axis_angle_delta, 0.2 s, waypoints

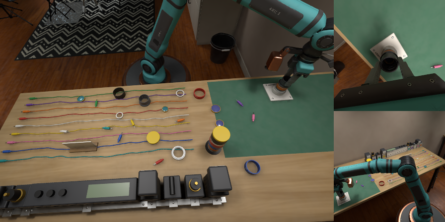R 446 685 854, 0 0 -100, 96 -29 0, 46. Base. Camera 961 160 1432, -52 -5 -85, -2 100 -5

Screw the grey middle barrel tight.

position: 0.0 0.0 0.0; rotation: -0.41 0.32 -0.86 0.2; gripper: 4.3
base: 0.0 0.0 0.0
